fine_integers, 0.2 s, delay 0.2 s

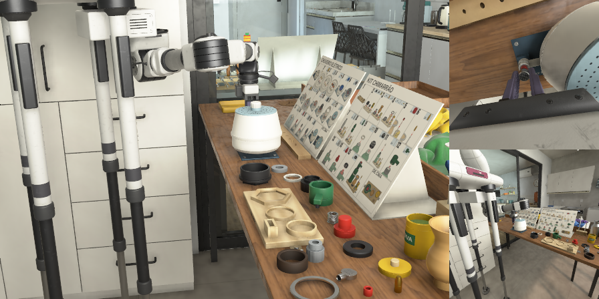R 551 -87 91, 0 1 -100, -31 -95 -1, 21. Base. Camera -273 -1662 527, 40 87 -29, 90 -43 -3
55110,-8708,9061,-30939,4925,-3,2081,0,0,0

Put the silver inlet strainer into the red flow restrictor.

55229,-8746,8517,-30943,4923,-4,1129,-18,0,-1
